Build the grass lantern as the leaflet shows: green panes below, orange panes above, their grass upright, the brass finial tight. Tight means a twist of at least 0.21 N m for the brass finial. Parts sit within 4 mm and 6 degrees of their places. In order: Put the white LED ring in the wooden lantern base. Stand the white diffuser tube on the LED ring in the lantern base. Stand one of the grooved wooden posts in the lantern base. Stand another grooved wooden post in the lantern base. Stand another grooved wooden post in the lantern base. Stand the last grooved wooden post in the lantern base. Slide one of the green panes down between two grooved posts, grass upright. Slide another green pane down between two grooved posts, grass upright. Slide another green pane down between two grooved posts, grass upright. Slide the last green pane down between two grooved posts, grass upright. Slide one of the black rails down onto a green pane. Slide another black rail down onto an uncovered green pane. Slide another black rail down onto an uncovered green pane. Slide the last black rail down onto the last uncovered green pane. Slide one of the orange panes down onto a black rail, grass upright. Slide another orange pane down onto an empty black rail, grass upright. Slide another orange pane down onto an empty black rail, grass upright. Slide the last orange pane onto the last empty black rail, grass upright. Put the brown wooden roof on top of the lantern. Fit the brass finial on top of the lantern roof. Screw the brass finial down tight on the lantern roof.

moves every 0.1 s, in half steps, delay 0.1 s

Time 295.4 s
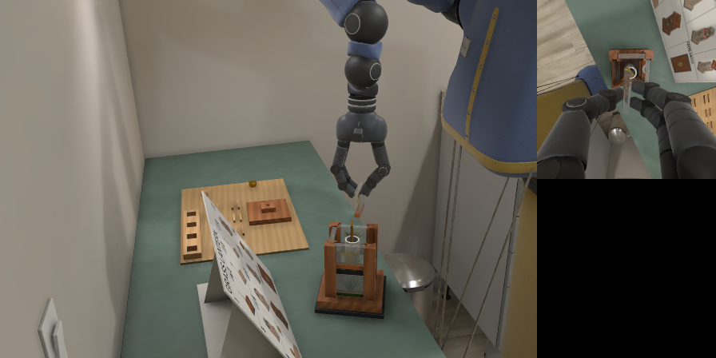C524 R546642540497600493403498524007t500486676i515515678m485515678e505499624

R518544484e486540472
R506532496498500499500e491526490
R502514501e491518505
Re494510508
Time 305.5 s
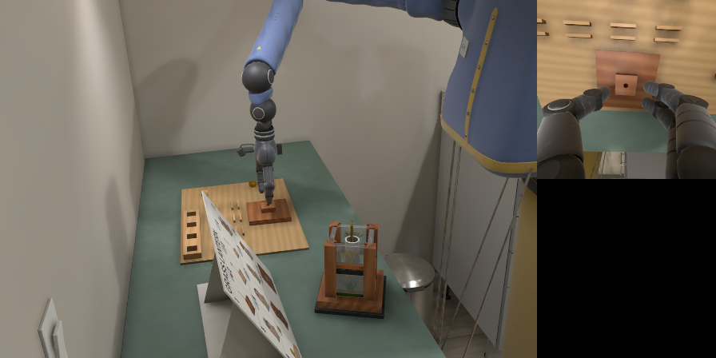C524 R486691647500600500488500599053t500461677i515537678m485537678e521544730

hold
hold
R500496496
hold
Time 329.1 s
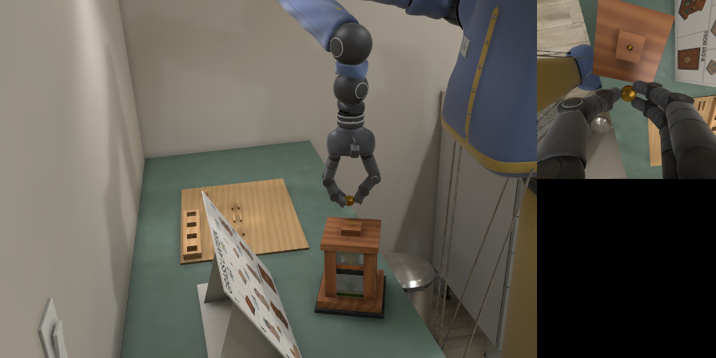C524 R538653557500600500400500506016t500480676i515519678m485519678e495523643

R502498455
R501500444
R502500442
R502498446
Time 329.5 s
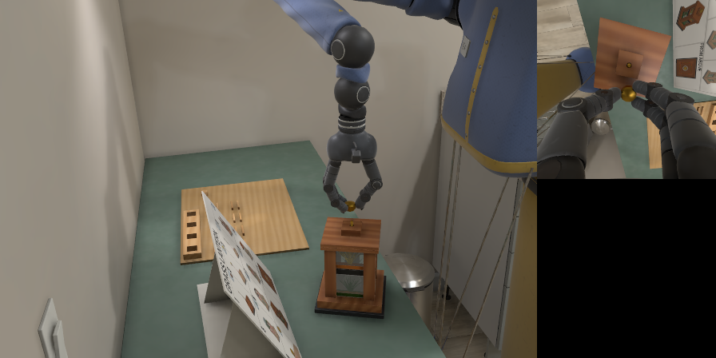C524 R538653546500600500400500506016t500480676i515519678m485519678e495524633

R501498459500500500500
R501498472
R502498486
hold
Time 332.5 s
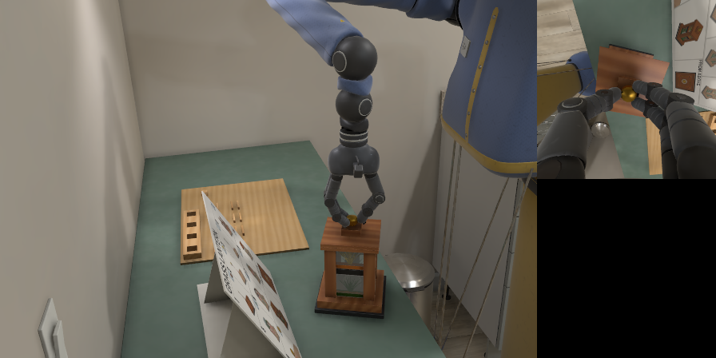C524 R538656538500600500400500506016t500480676i515519678m485519677e495527626

R502498496500582500500t500510496i500492497m500491497
R502498496500594500500t500509497m500492498
R502498496500594500500i500493498m500493498
R502498496500594500500t500509497
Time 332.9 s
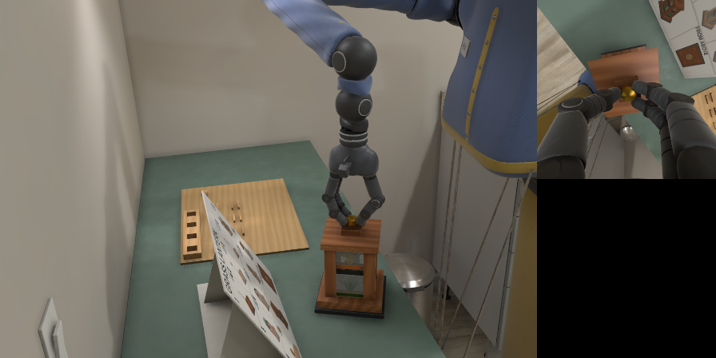C524 R538656538500600500420500560017t500480676i515519678m485519678e493533628

R502500496500596500500t500508497e495522506
R502500496500596500500i500493498
R502498496500594500500
R501500498500594500500
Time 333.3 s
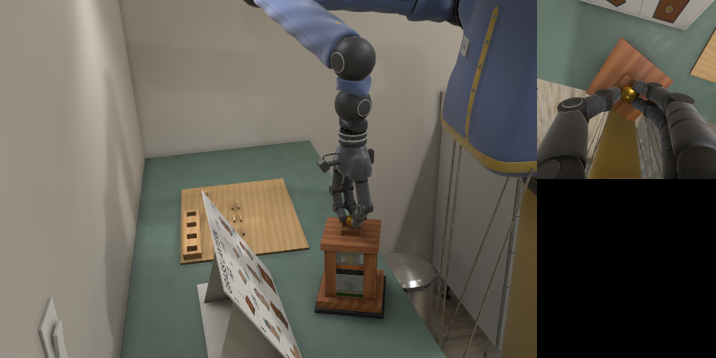C524 R537656538500600500481500598017t500480676i515519678m485520678e492537629

R501500498500594500500m500493498e496522509
R503498499500592500500
R503500499500590500500i500494498e503480499
R503500499500588500500e505466498
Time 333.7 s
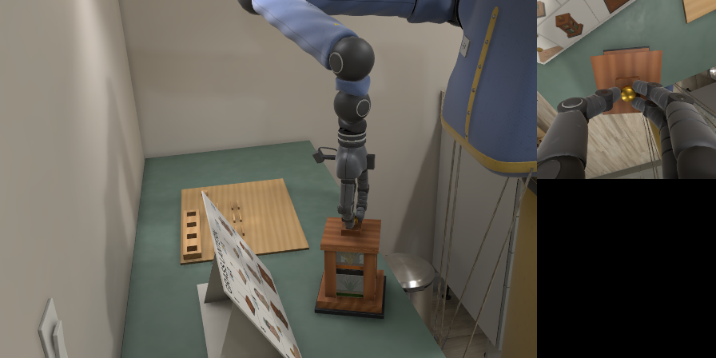C524 R537656538500600500551500586017t500479676i515519678m485519678e492538629

R503498499500590500500
R503498499498594499500
R503500499498594499500
R503500499498594499500e496520509
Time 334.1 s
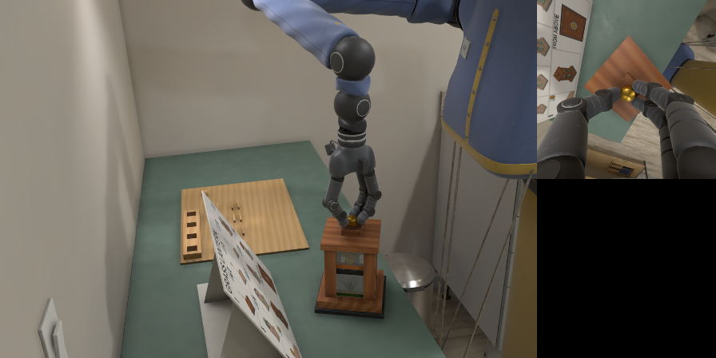C524 R537656538499600500595501532017t500479676i515519678m485519678e492540630

R503498499501592498500e503478499
R503500497501588498500e503472497
R505498498500588500500
R504498500498592499500
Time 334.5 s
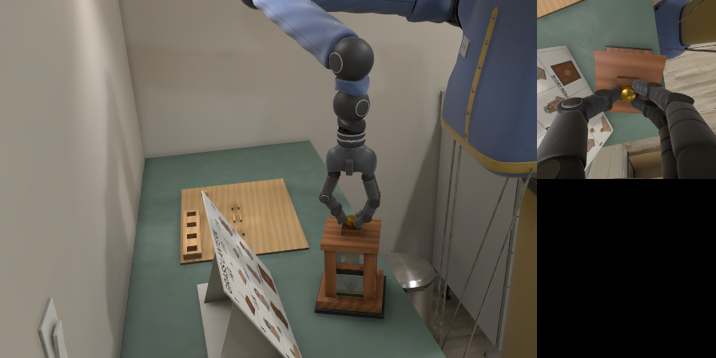C524 R537656539499600500590501456017t500479676i515518678m485518678e492537629

R503500499498592499500e496520514
R503498499500590500500
R505498498500588500500e501486498
R505500498498586499500e504472502
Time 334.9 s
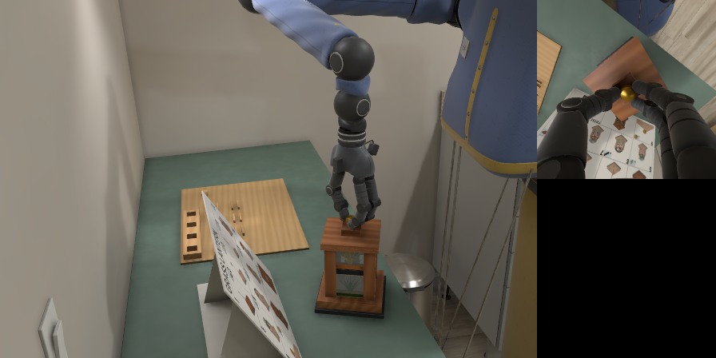C524 R537656539499600500547501412017t500479676i515519678m485519678e492538630

R505498498498586499500
R505498498499590497500
R503500497499594497500e496522509
R505498498498594499500
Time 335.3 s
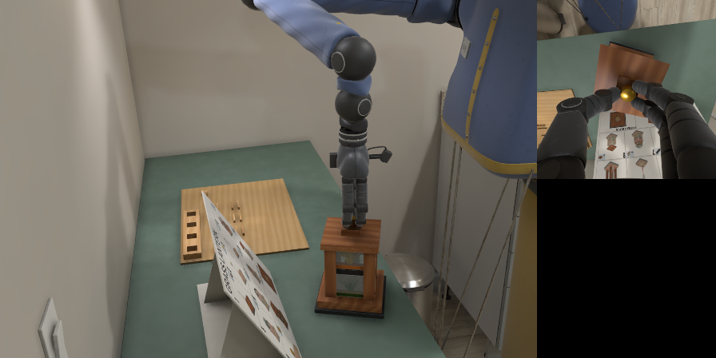C524 R537656539500600500481500402017t500479676i515518678m485519678e492539630

R506498496500592500500
R504500495500562500500
R503498497500522500500
R503498497500504500500
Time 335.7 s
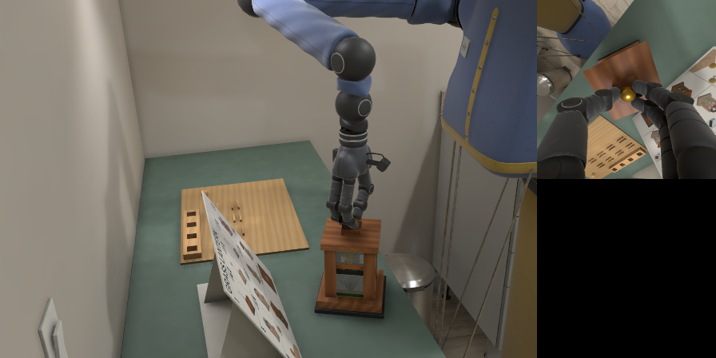C524 R538656539500600500432500426017t500479676i515519678m485519678e492542630

hold
Rt500507498i500496499m500495498
Rt500503499i500498499m500498499
Rt500499500i500501500m500501500
Rt500498500i500502500m500502500
Rt500497500i500503500m500503500
Rt500497500i500503500m500503500
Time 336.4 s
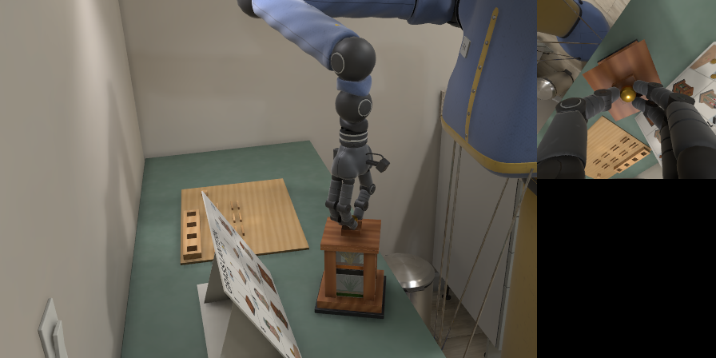C524 R538656539500600500432500427021t500477676i515521678m485521678e492542630

Ri500503500
Rm500502500
R501498498500498500500t500499500i500502500
R501498498500468500500
R501500498500430500500e501488503
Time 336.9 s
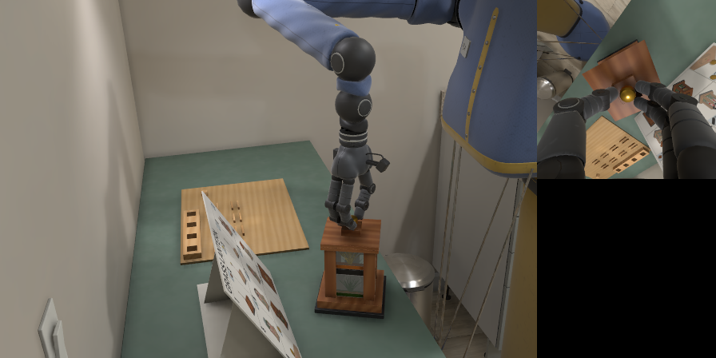C524 R538656539500600500446500416027t500474677i515524678m485524678e492542631

R501498498502410501500
R501498498501406503500
R503500499500408500500e503484503
R501498498500408500500
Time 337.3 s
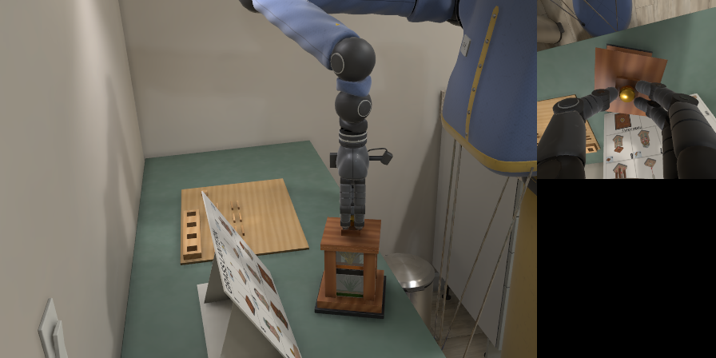C524 R537657539500600500506500400027t500474677i515524678m485524678e492538630

R499496497500408500500
R501498498502408501500e503478497
R502500496502408501500
R502498495499408502500
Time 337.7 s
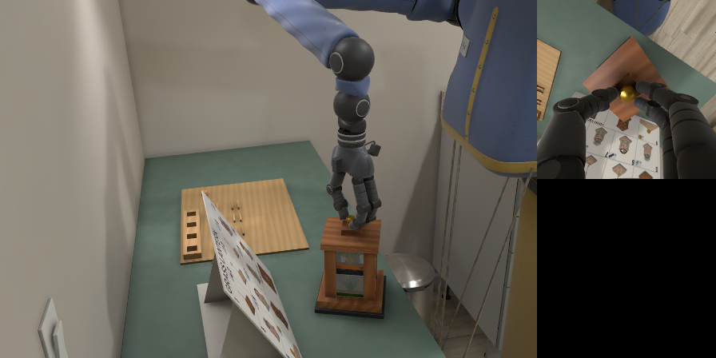C524 R537657539500600500570500429027t500474677i515525678m485524678e493533628

R502498496499406502500e504478500
R503498499502406501500
R503498497502408501500
R502498495500408500500e505478498
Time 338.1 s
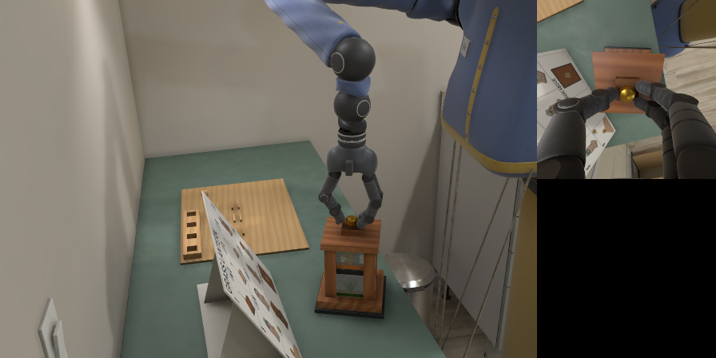C524 R537657538500600500600500493027t500474677i515525678m485524678e494528627

R502498495500408500500
R503496497502408501500
R505498498500408500500
R503498497500408500500e506478496
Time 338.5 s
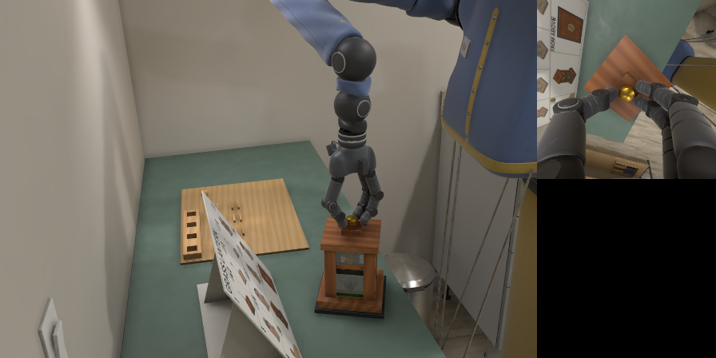C524 R537656538500600500580500561027t500474677i515525678m485524678e496523625

R503498497499408502500
R503498497499408502500
R505498498502406501500e508476492
R504498500502406501500
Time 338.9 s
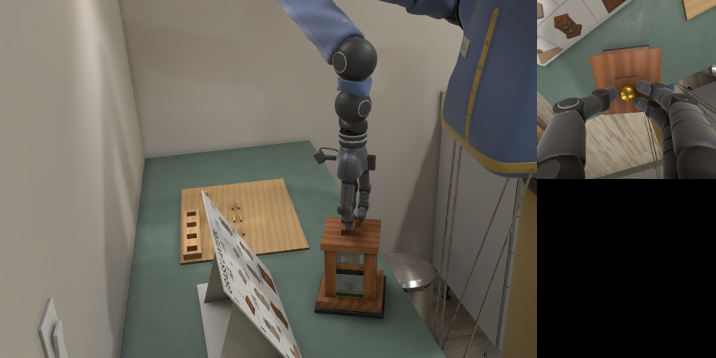C524 R537656538500600500519500598027t500474677i515525678m485524678e498517622

R505498498500408500500
R505498498500408500500e507478494
R504498502500408500500
R504498500500408500500e510476493
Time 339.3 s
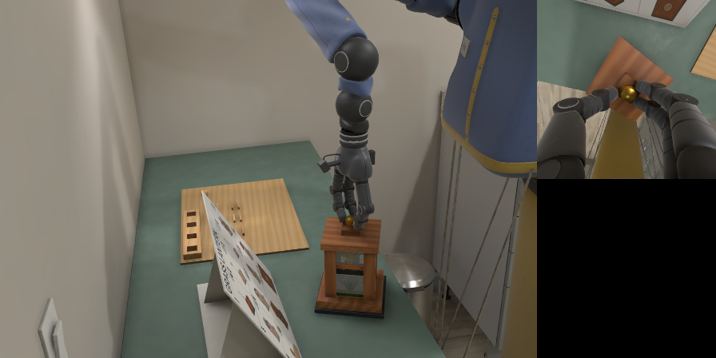C524 R538656538500600500450500587027t500474677i515525678m485524678e500512620

R503498499500408500500
R503498499500408500500
R503498499500408500500e512474492
R502498501501408503500
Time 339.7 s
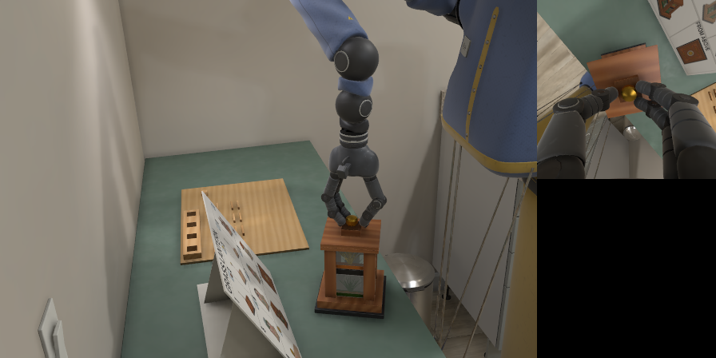C524 R538657538500600500405500532027t500474677i515525678m485524678e503506617

R502498501499408502500
R503498499500408500500
R500498500500432500500
R503498499500470500500
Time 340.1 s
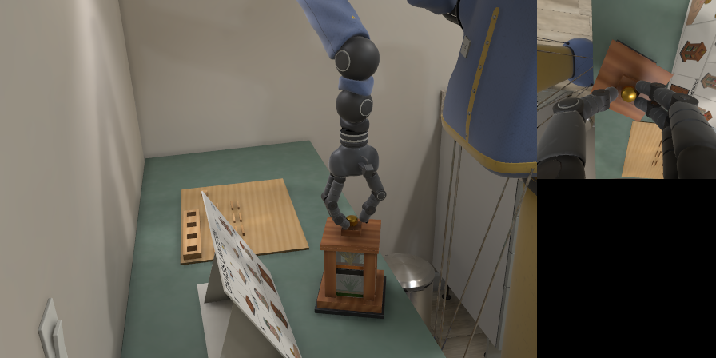C524 R538657539500600500406500467027t500474677i515525678m485524678e505501615

hold
hold
Rt500501500i500499500m500499500
Rt500505500i500495500m500495500
hold
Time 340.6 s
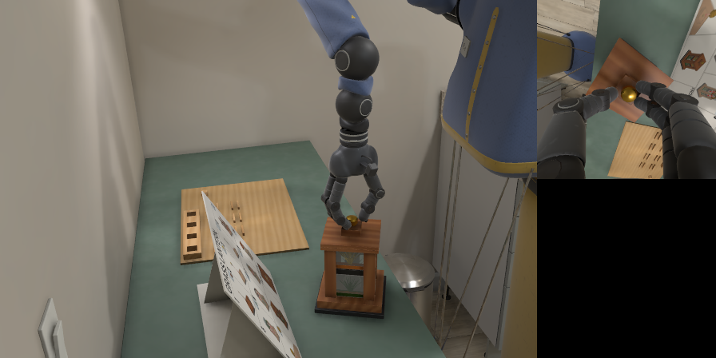C524 R538656539500600500406500466025t500476677i515523678m485523678e505501615

Rt500505500i500495500m500495500
Rt500505500i500499500m500501500
Rt500501499i500499499m500498499
Rt500504498i500496498m500496498
Rt500506497i500493498m500492498
Rt500508497i500492498m500492498
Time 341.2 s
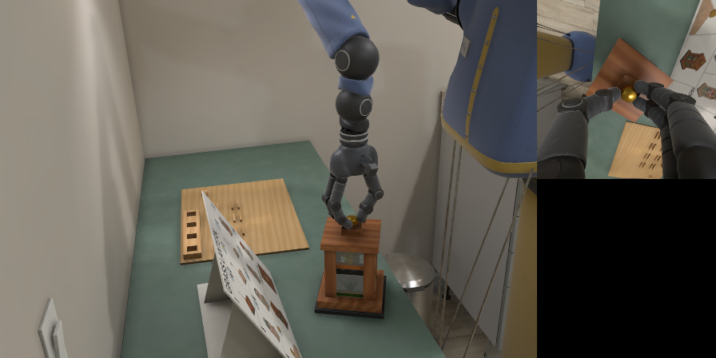C524 R538657539500600500406500467018t500480676i515520678m485521678e505501615

R503498499500524500500
R503498497500564500500e492514508
R503498497500588500500t500506498i500495498m500494498
R502498496500592500500t500507498i500494498m500493498
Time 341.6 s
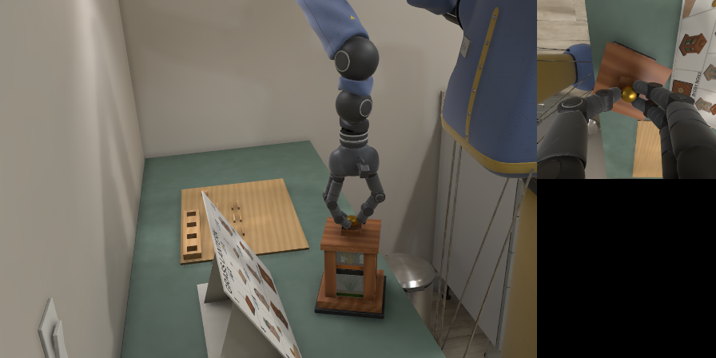C524 R538657538500600500400500507017t500480676i515520678m485520678e504504617

R502496496500592500500
R501496498500592500500m500494498e487526514
R503498499500592500500
R503498497500594500500
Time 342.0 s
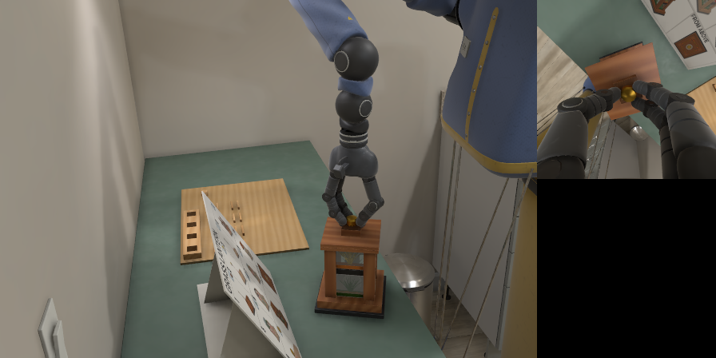C524 R538657538500600500429500571017t500480676i515519678m485519678e501510619

R503498499500594500500e488526512
R503498499500592500500
R503498499500592500500
R503496499501592498500e490526513
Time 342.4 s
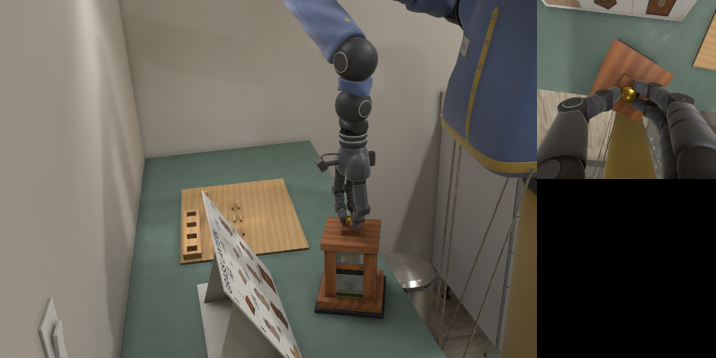C524 R537657538499600500494500600017t500480676i515519678m485519678e498516622

R504496500501592498500
R504498500500594500500e492522512
R504498500500594500500
R504496500500592500500
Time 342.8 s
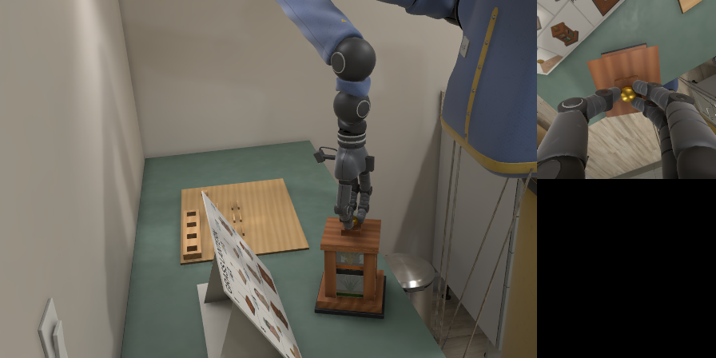C524 R537657538500600500562500579017t500479677i515519678m485519678e497521624

R504496500500592500500
R504498500500592500500e491526509
R504498500501592498500
R504496500501592498500e492524512
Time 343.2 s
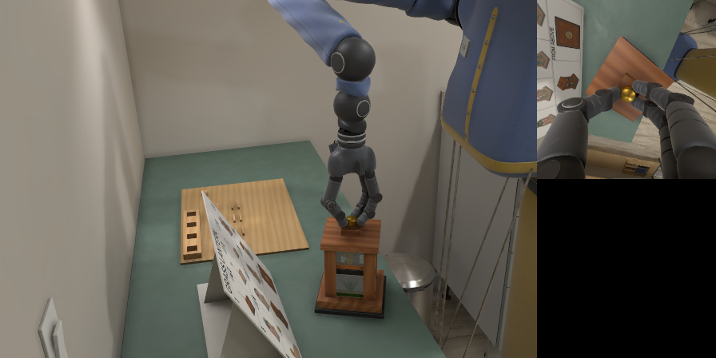C524 R537657538500600500598500519017t500479677i515519678m485519678e495527626

R504496500500592500500
R505498498500594500500t500509496m500496498e493524510
R505496498498594499500
R505496498498592499500e497518512
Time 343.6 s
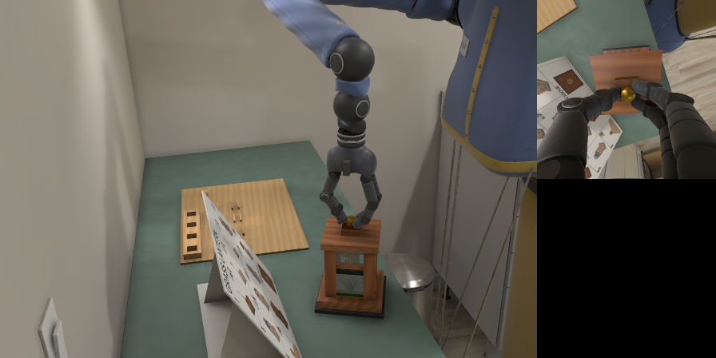C524 R537657539499600500586500449017t500479676i515519678m485519678e493532628

R505496498501592498500
R505496498501592498500
R505496498500592500500
R505496498498594499500e498518510
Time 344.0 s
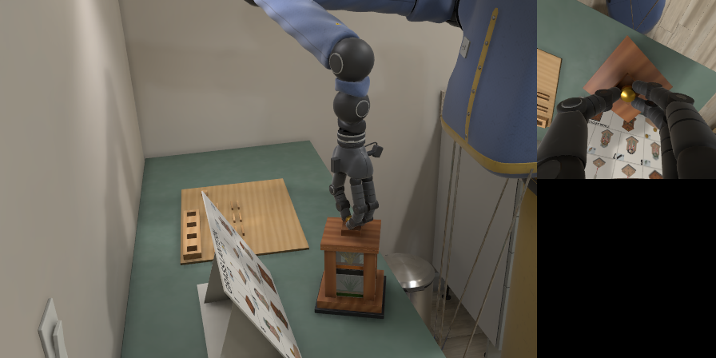C524 R537657539500600500523500403017t500479676i515519678m485519677e493536629

R505496498498594499500
R506496496500592500500
R506496496500592500500
R504496495500592500500
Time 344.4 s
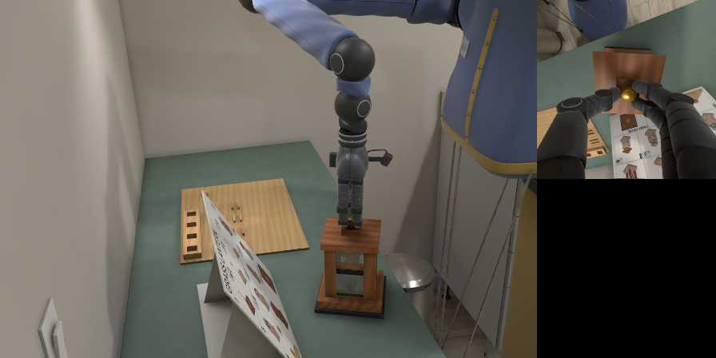C524 R538657539500600500453500412017t500480676i515519678m485519677e492541630

R503496497498574499500e499514508
R503496497500538500500
hold
Rt500506498i500497499m500497499
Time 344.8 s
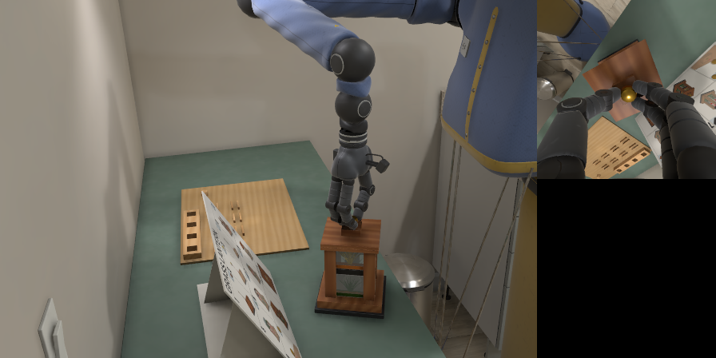C524 R538657539500600501432500427017t500480676i515519678m485520677e492542630

Ri500496499m500496499
Rt500504499i500498500m500498500
Rt500501500i500499500m500499500
Rt500499500i500501500m500501500
Rt500498500i500503500m500503500
Rt500497499
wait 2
Rt500499501i500502500m500501500
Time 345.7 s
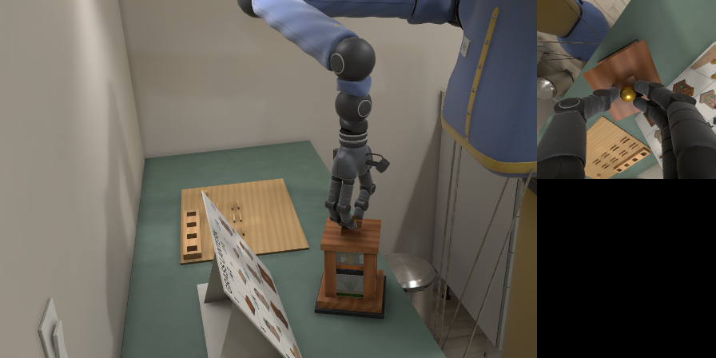C524 R538657539500600500432500427024t500476676i515522678m485523678e492542630

R503498499500482500500t500499501m500501500
R501498498500444500500t500499501
R501498498499416502500t500499500m500501500
R501498498499408502500e504478502
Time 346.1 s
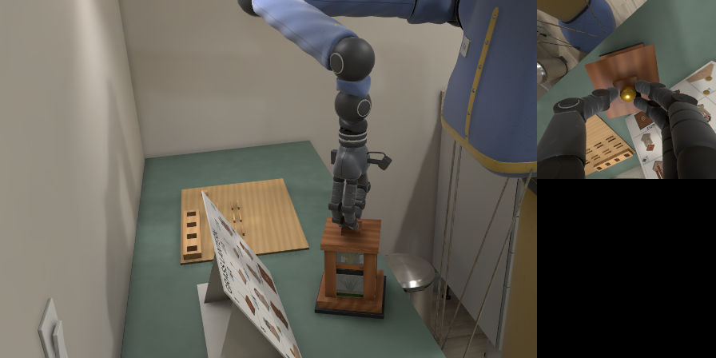C524 R537656539500600500464500407027t500475677i515524678m485524678e492541631

R501498498502408501500
R501496498502408501500
R502498496500408500500
R501498498502408501500e503480499
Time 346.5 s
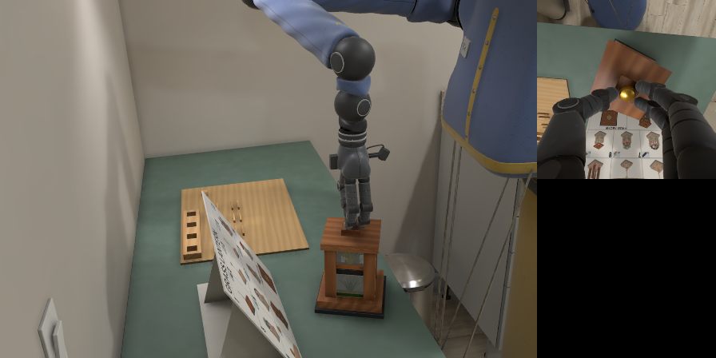C524 R537656539500600500534500406027t500474676i515524678m485524678e493536630

R501498498502408501500
R502498496500408500500e505476498
R502498496500406500500
R502498496501406503500
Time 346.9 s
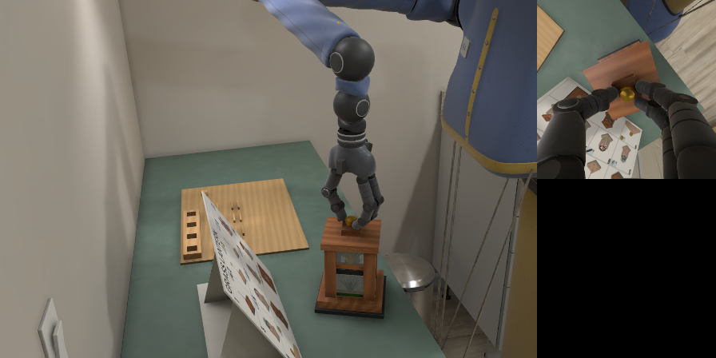C524 R537656539500600500588500452027t500474676i515524678m485524678e494530628

R503498497501408503500
R504498495500408500500e503482497
R504498495500408500500
R503498497502408501500
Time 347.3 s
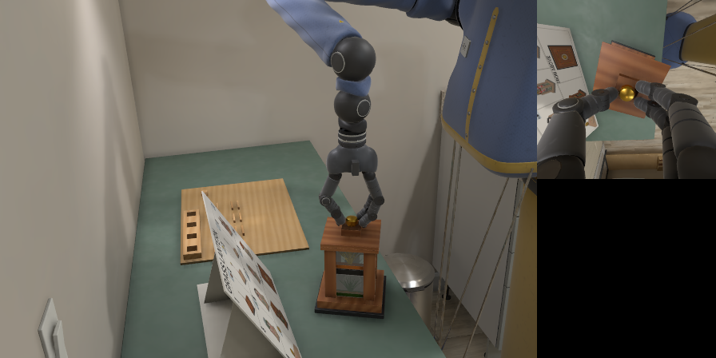C524 R537656538500600500598500522027t500474676i515524678m485524678e495526626

R503498497502408501500e506476496
R503496497500408500500
R503496497500408500500
R503498497500408500500e507476494
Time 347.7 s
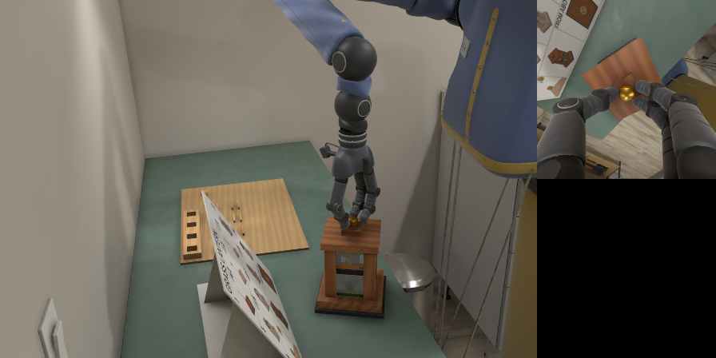C524 R537656538500600500559500581027t500474676i515524678m485524678e497521624

R503500497500406500500
R505498498499406502500
R504498500499408502500
R505496498500408500500e510474493
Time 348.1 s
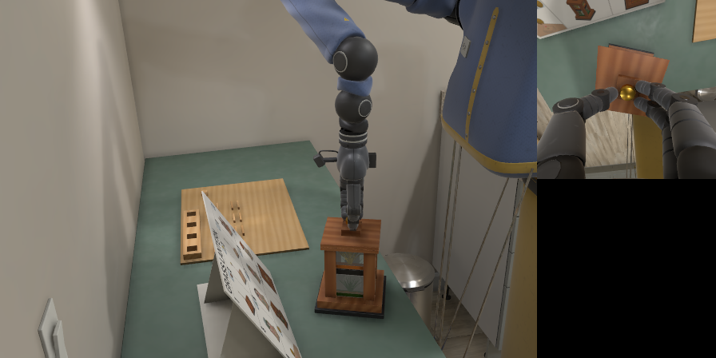C524 R538656538500600500491500600027t500474676i515524678m485524678e498516622

R504496500502408501500
R503498499502408501500
R503500499500408500500
R503498499500408500500e510476493
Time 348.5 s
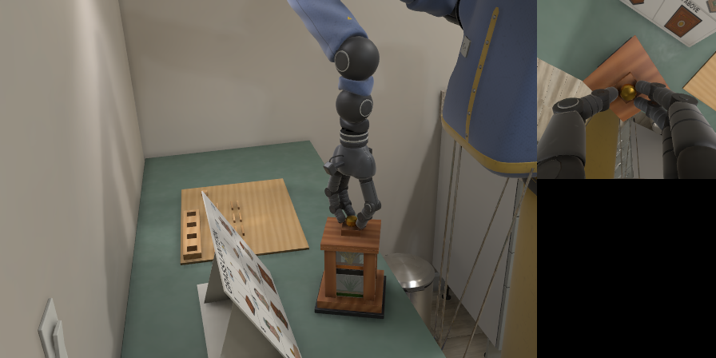C524 R538656538500600500422500562027t500474676i515524678m485524678e501510619

R504498502500408500500
R504498500500408500500
R503496499499408502500e515472491
R501496498500408500500
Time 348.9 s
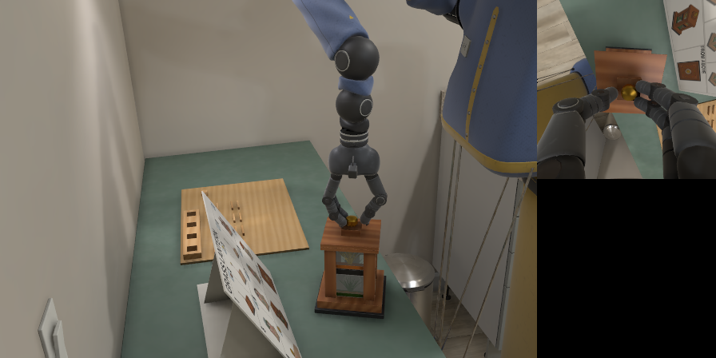C524 R538656539500600500400500495027t500474676i515524678m485524678e504503617

R501498498502418501500
R502498501502454501500
R503498499
hold
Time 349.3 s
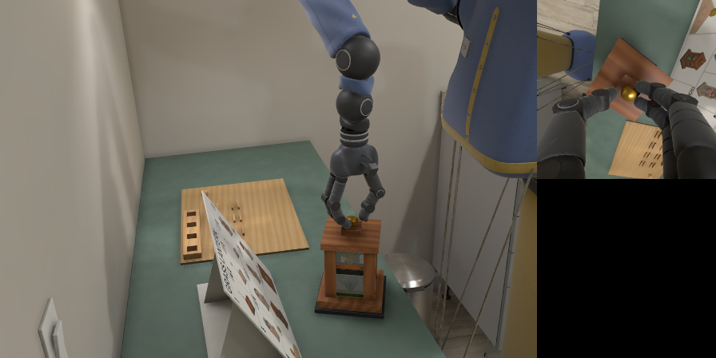C524 R538656539500600501406500466027t500474676i515524678m485524678e505500615

hold
Rt500505500i500494500m500495500
hold
Ri500494500m500495500
Rt500505500i500499499m500499500
